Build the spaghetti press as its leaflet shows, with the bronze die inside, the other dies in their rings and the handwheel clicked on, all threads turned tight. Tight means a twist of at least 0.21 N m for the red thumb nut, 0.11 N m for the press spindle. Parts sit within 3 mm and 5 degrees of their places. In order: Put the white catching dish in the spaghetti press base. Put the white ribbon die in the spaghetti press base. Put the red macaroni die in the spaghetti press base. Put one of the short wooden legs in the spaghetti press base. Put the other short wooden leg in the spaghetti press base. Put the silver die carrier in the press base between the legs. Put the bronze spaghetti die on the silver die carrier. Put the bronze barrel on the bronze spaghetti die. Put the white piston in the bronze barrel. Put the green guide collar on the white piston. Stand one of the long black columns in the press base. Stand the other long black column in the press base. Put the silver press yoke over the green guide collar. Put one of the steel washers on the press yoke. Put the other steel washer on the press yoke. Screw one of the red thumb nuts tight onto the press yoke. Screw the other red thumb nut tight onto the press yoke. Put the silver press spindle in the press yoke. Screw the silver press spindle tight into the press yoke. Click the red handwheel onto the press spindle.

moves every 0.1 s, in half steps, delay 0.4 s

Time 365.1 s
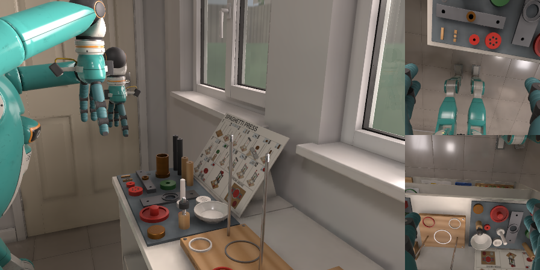C516 R440544431499600500451499587126t500425646i512574647m488574647e406514369 L428573529500600500549500413126t500575645i512426647m488426647e382530585

hold
R499492499 L500490500
R497474500501500499500e506498497 L500470500501500499500e492468494
R497456500503500497500e510488499 L499450499502500496500e482442489
R497448500e506470500 L499442499502500496500e475430485
R499458501500498500500e499458501 L497458500e475442482
R503470506499498501500e490446501 L500472500499500501500e474452481
R505492506498500504500e490452501 L503496500497500503500e479472484
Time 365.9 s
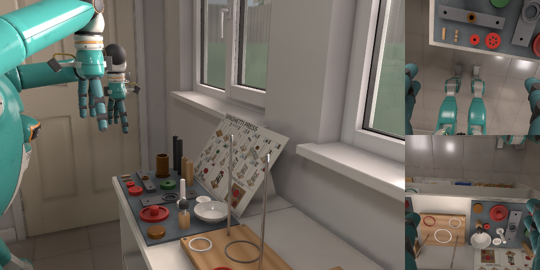C516 R440538431501600502451499587126t500425646i512574647m488574647e407513369 L428566529502600501549500413126t500575645i512426647m488426647e380523584

R506508503498500504500e497480503 L503514503498500504500
hold
hold
hold
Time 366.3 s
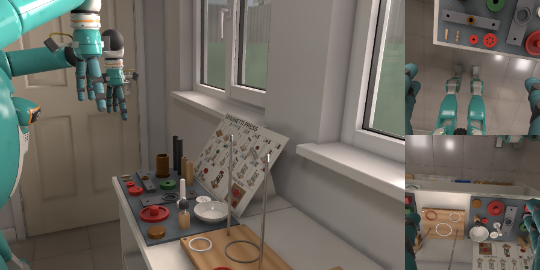C516 R440531431500600501451499587126t500425646i512574647m488574647e406502369 L428559529501600501549500413126t500575645i512426647m488426647e375512580

R497498500500500500500
B504498501
B515493505
B529486511
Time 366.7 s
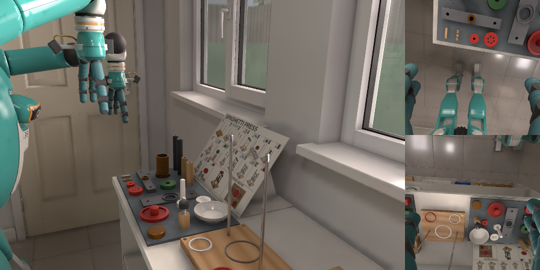C516 R440533431499600501451499587126t500425646i512574647m488574647e406502370 L428561529500600501549501413126t500575645i512426647m488426647e375513580

B541480515
B549476517
B551475518
B548477518
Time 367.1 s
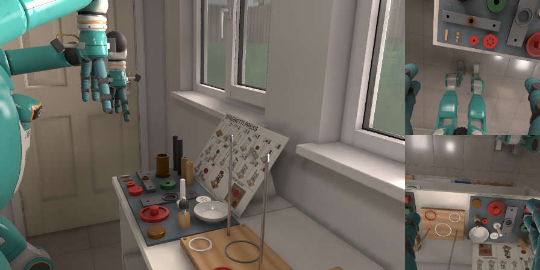C516 R446532433500600500449500586126t500425646i512574647m488574647e414502371 L432560531501600501550500413126t500575645i512426647m488426647e380513581

B540481515
B527486510
B513493505
hold
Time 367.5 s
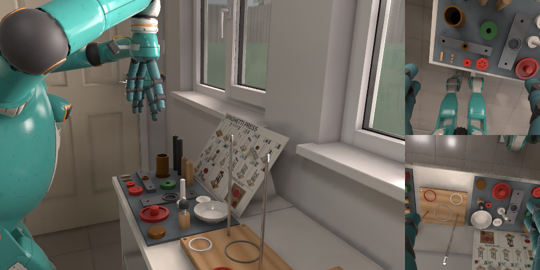C516 R474533441499600500445499583126t500425646i512574647m488574647e444502378 L455561538500600501555501416126t500575645i512426647m488426647e399513586

hold
hold
hold
hold
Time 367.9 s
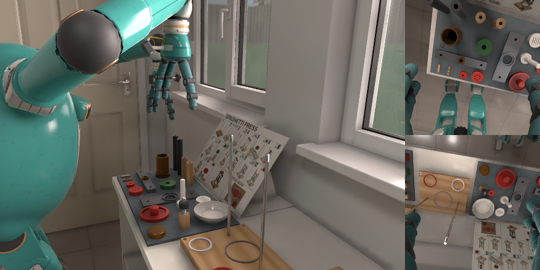C516 R483533445499600500443499582126t500425646i512574647m488574647e454502381 L462561541500600501556501417126t500575645i512426647m488426647e405513587

hold
hold
hold
hold
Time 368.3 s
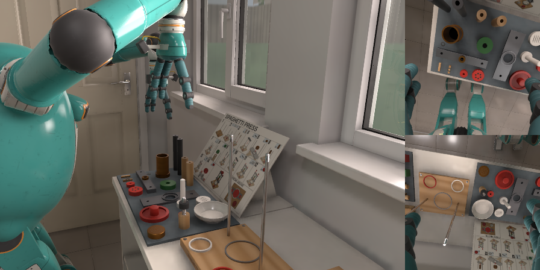C516 R482533445499600500443499582126t500425646i512574647m488574647e454502381 L461561541500600501556501417126t500575645i512426647m488426647e405513587

L475500520
L447500543
L427500559
L420500563
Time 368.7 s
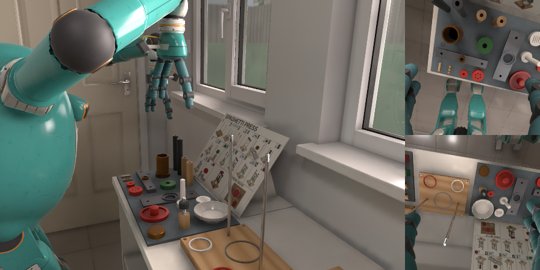C516 R482533445499600500443499582126t500425646i512574647m488574647e454502381 L461561541500600501556501417126t500575645i512426647m488426647e405513587

L420500566
L420500566
L418498565
L417498566
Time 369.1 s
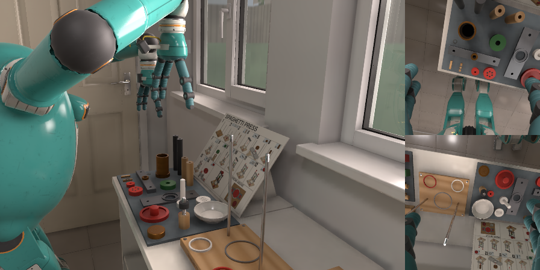C516 R482533445499600500443499582126t500425646i512574647m488574647e454502381 L447561552501600501556500417126t500575645i512426647m488426647e393514601

L418500568
L420502566
L420500566499500501500
L423500564
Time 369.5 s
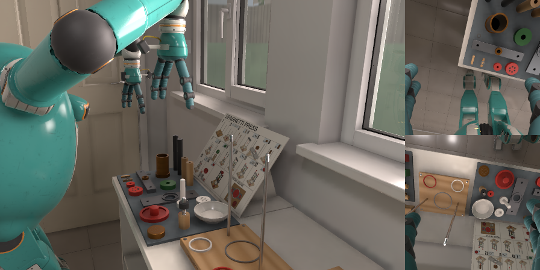C516 R482533445499600500443499582126t500425646i512574647m488574647e454502381 L427561568501600501556500417126t500575645i512426647m488426647e373514613

L434500553
L449500542
L472500523
hold
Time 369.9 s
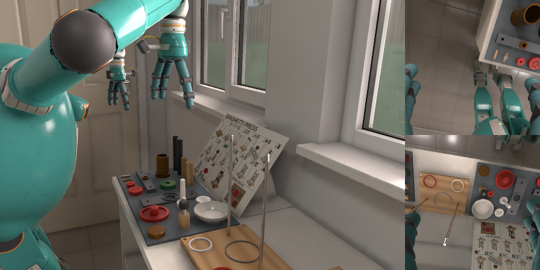C516 R482533445499600500443499582126t500425646i512574647m488574647e454502381 L410561582501600501556500417126t500575645i512426647m488426647e350514620

hold
hold
hold
hold
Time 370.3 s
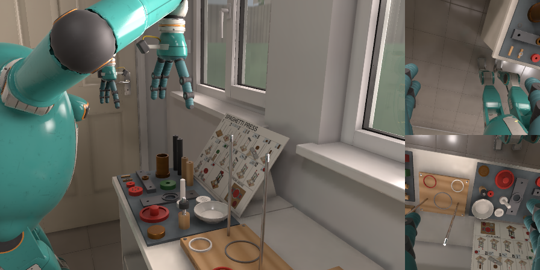C516 R482533445499600500443499582126t500425646i512574647m488574647e454502381 L405561586500600501556500417126t500575645i512426647m488426647e340512620

R501500499500498500500
R503502500501496501500
R506504500503494500500
R506504500503492500500
R507504499503490500500
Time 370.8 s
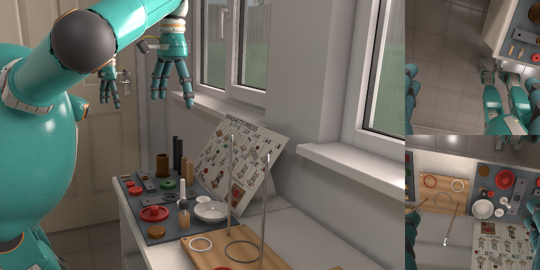C516 R482533444499600500443499582126t500425646i512574647m488574647e454502381 L405561586500600501556501417126t500575645i512426647m488426647e340512620

R508506500504488502500e506510500
R511508500504486502500
R513508502504482502500e508514500
R514508503504480502500e510514502
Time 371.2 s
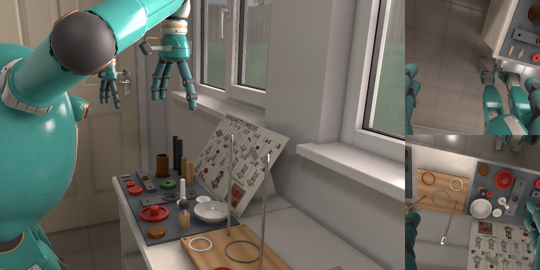C516 R484533445499600502438497579126t500425646i512574647m488574647e454503380 L405561586500600501556501417126t500575645i512426647m488426647e340512620

R515508505507480502500e510516502
R517512506507478502500e510516502
R515514508507474502500e511516503
R517514512508472500500e513518505
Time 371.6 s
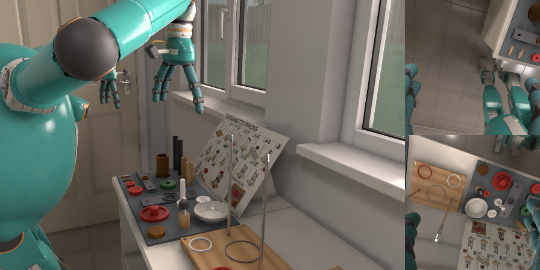C516 R487535445497600506428493569126t500425646i512574647m488574647e455506380 L405561586500600501556501417126t500575645i512426647m488426647e340513620

R518514513508470500500e515518508
R518514516507468499500e518518511
R518512522507466499500e518514511
R517514525507466499500e522510518
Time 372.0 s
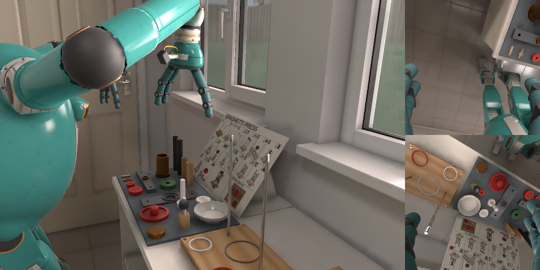C516 R490538447494599511416489553126t500425646i512574647m488574647e458509381 L405561586500600501556501417126t500575645i512426647m488426647e340512620

R517512525507464499500
R517514528507462499500e525512521
R517510530507460496500e523506522 Le499492499
R517512533507460496500e523504525 Le500492497
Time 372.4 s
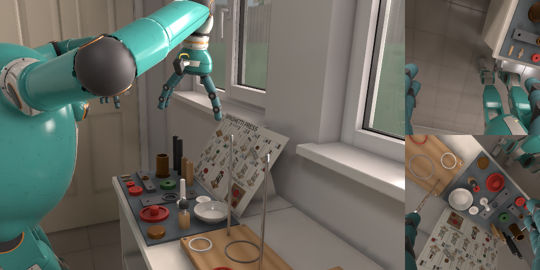C516 R494540450492599514407488533126t500425646i512574647m488574647e462512384 L405561586500600501556501417126t500575645i512426647m488426647e340512620

R514508536506460497500e522496526
R514508536504460496500e523498528
R513506534503458494500e522492529
R513504534502458493500e520486530
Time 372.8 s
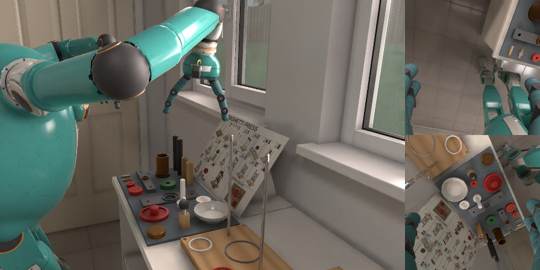C516 R498543457488598516401488501126t500425646i512574647m488574647e467514389 L405561586500600501556501417126t500575645i512426647m488426647e340512620

R513498534503460492500e517486528
R510500534502462493500e519486532
R510500532499462493500e515482527 L500500500
R510492529499464490500e510474526
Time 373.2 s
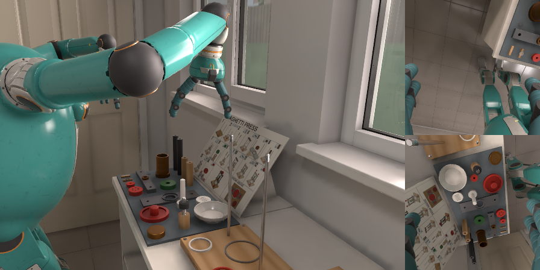C516 R500544464487598514404492474126t500425646i512574647m488574647e472512396 L405561586500600501556501417126t500575645i512426647m488426647e340512620

R509496524497464491500e510478526
R510490523497466491500e508472526
R509492522496470493500e506474524
R509490519496472493500e506476524
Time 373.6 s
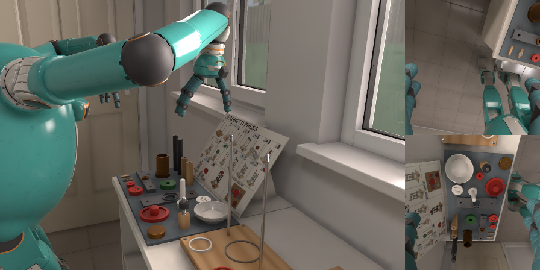C516 R503544471490599511417497445126t500425646i512574647m488574647e475509402 L405561586500600501556501417126t500575645i512426647m488426647e340512620

R508490514496474493500e503474521
R508490512496476493500e499476514
R508488509496478493500e499478514
R507488507496482493500e499480514
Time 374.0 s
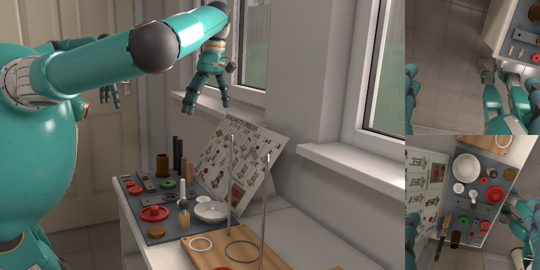C516 R505542475493600506429499429126t500425646i512574647m488574647e477503408 L405561586500600501556501417126t500575645i512426647m488426647e340512620

R507492507496484496500e500484511
R505492506496486496500e500484511
R506494503497490497500e500488508
R504492502499492496500
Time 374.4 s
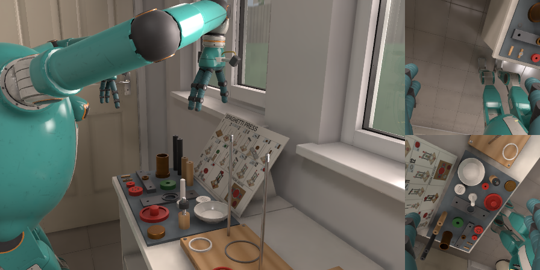C516 R507540477497600502443500418126t500425646i512574647m488574647e477498411 L405561586500600501556501417126t500575645i512426647m488426647e340512620

R503496500
R500498500499498499500
hold
hold
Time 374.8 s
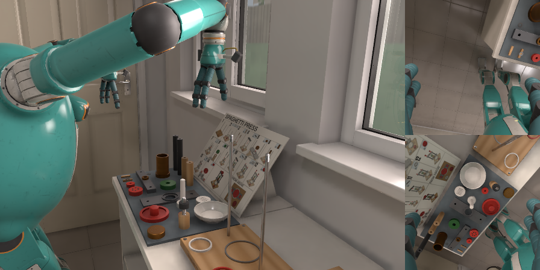C516 R508539478500600500449500414126t500425646i512574647m488574647e477496413 L405561586500600501556501417126t500575645i512426647m488426647e340512620

R500504500
R500524500
R500550500
R500578500e500516489
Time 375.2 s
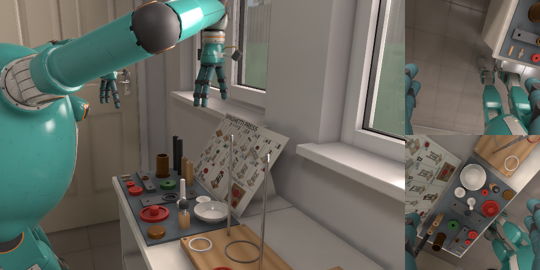C516 R508538478500600500450500414126t500425646i512574647m488574647e477496413 L405561586500600501556501417126t500575645i512426647m488426647e340512620

R500598500501498501500e502518490
R497606500e505526490
R497612500
R499610501
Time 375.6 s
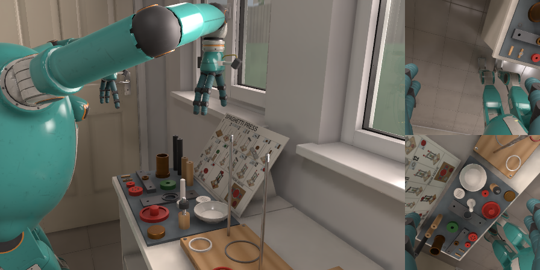C516 R508551478500600500450500414126t500425646i512574647m488574647e477498412 L405561586500600501556501417126t500575645i512426647m488426647e340512620

R499608501
R499610501503500500500
R499610501
R500608500e512536516
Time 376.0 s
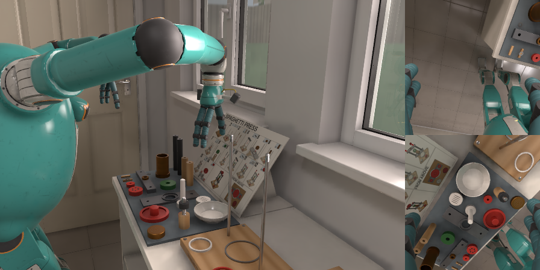C516 R508572478500600499450499413126t500425646i512574647m488574647e479505411 L405561586500600501556501417126t500575645i512426647m488426647e340512620

R499600501
R499578501
R499558499
R500528500
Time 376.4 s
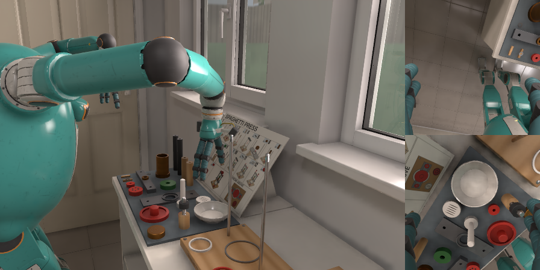C516 R508598478500600500450500413126t500425646i512574647m488574647e482513413 L405561586500600501556501417126t500575645i512426647m488426647e340512620

hold
hold
hold
hold
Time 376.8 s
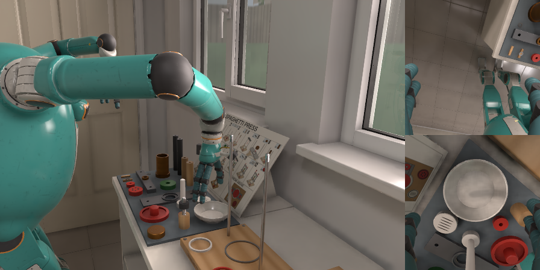C516 R508609478500600500450500413126t500425646i512574647m488574647e483519416 L405561586500600501556501417126t500575645i512426647m488426647e340512620

R506514492501504501500
R510532485501506501500
R510546485
R505550493500502500500
R501546499500502500500
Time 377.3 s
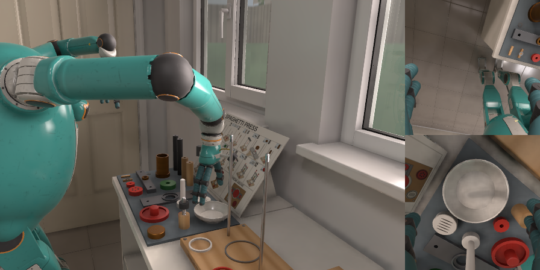C516 R509609477500600500450500414126t500425646i512574647m488574647e483519415 L405561586500600501556501417126t500575645i512426647m488426647e340512620

R500538500
R500522500
hold
hold
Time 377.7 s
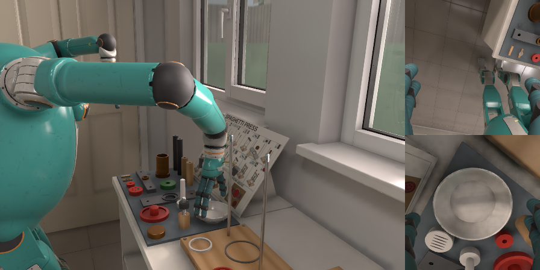C516 R510619475500600500448500415126t500425646i512574647m488574647e484524417 L405561586500600501556501417126t500575645i512426647m488426647e340512620

hold
Rt500505500i500495500m500495500
hold
Rt500504500i500496500m500496500
Rt500504500i500496500m500496500
Ri500496500m500496500
Rt500503500i500496500m500496500
Rt500503500i500496500m500496500
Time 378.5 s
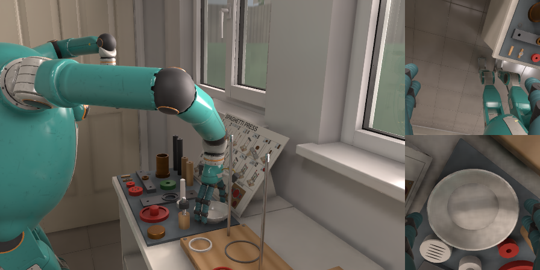C516 R510622475500600500447500415120t500431646i512568647m488568647e484526417 L405561586500600501556501417126t500575645i512426647m488426647e340512620

Ri500496500m500496500
Rt500503500i500496500m500496500
Rt500503499i500496499m500496499
Rt500503500
Rt500501500i500500501m500500501
Rt500506502i500497501m500497501
Rt500510502i500493501m500493501
R500486500t500510502i500492501m500493501
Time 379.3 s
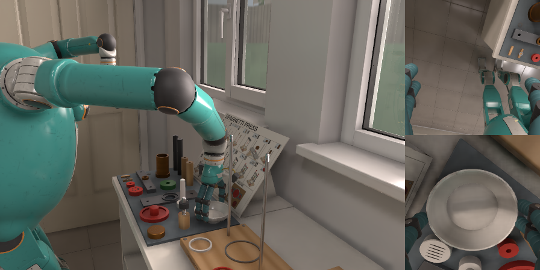C516 R510622475500600500447500415107t500436645i512560646m488560646e484526417 L405561586500600501556501417126t500575645i512426647m488426647e340512620

R500464500t500511501i500491501m500491501
R501434499t500512501
R501410499
R501396499499498501500t500511501e488446481
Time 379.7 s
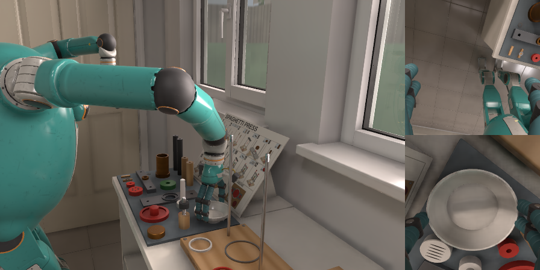C516 R510620475500600500447500415105t500437646i512559647m488559647e484525417 L405561586500600501556501417126t500575645i512426647m488426647e340512620

R499394499
R500398494500496500500
R496410487
R492422477497498500500
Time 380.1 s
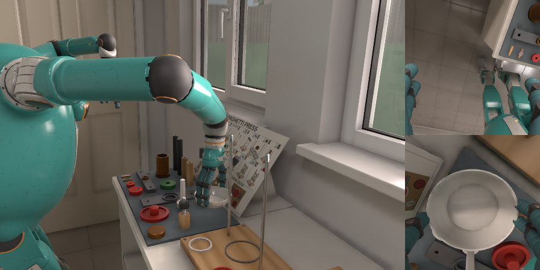C516 R510601475500600500448500415105t500438646i512559647m488559647e482516413 L405561586500600501556501417126t500575645i512426647m488426647e340512620

R487432466497498500500
R483442453500496500500
R480452440
R475460425499498501500
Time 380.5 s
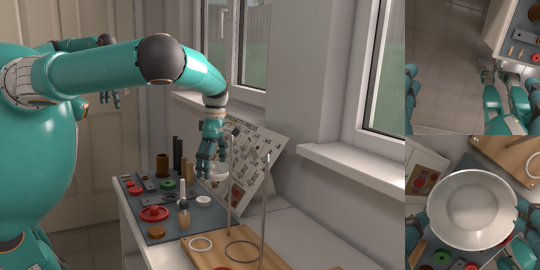C516 R509582471500600500450500414105t500438646i512559647m488559647e478508407 L405561586500600501556501417126t500575645i512426647m488426647e340512620

R469466411499496501500
R470470405
R476472400500496500500
R488478399
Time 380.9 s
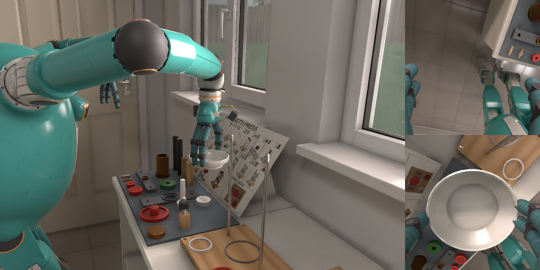C516 R503572457500600500452500413105t500438646i512559647m488559647e469503396 L405561586500600501556500417126t500575645i512426647m488426647e340512620

R502484402499496501500
R519490412
R535496424499498501500e475506482
R550500445500498500500e500508497
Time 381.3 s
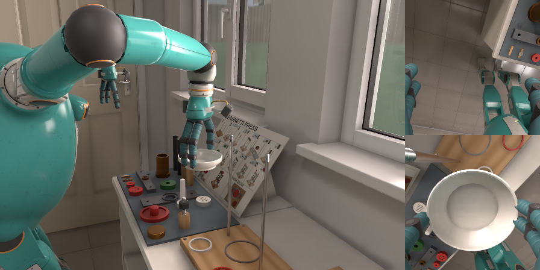C516 R499567439500600500454501411105t500438646i512559647m488559647e453499381 L405561586500600501556500417126t500575645i512426647m488426647e340512620

R562500473500496500500
R564504495
R560514512499498499500
R553530519499498499500
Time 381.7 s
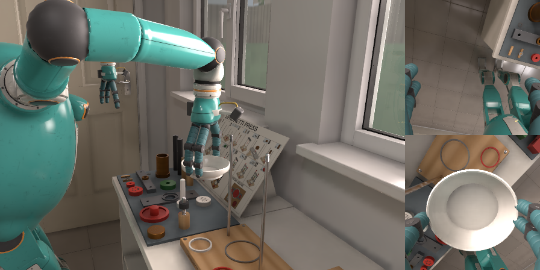C516 R505566422500600500456500410104t500438646i512559647m488559647e447500377 L405561586500600501556501417126t500575645i512426647m488426647e340512620

R539550518
R525572512500498500500
R511592506501496499500
R503604503
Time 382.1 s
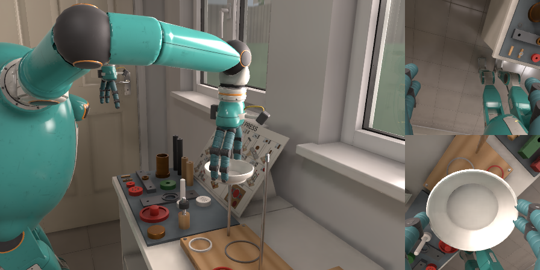C516 R518569423499600500457500410104t500438646i512559647m488559647e457501383 L405561586500600501556501417126t500575645i512426647m488426647e340512620

R499602501
R499588501
R500568500500500500500
R500542500
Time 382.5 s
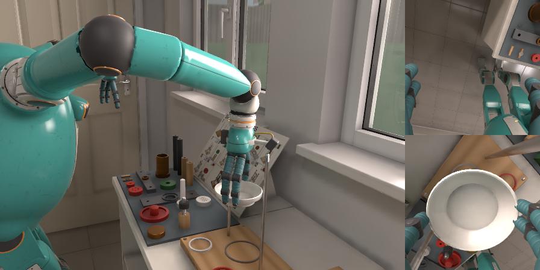C516 R522591424500600500459500409104t500438646i512559647m488559647e463505388 L405561586500600501556501417126t500575645i512426647m488426647e340512620

hold
hold
R500498500
R500500500
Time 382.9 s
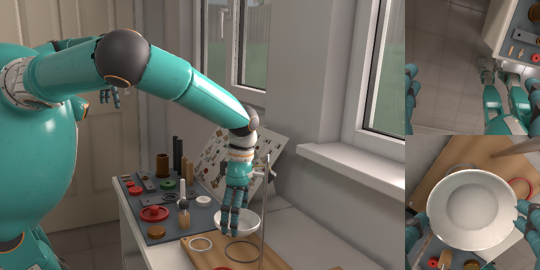C516 R522603424500600500460499409104t500438646i512559647m488559647e467509390 L405561586500600501556501417126t500575645i512426647m488426647e340512620

R506510503
R514526506
R521542508501500501500
R522552507e529524531
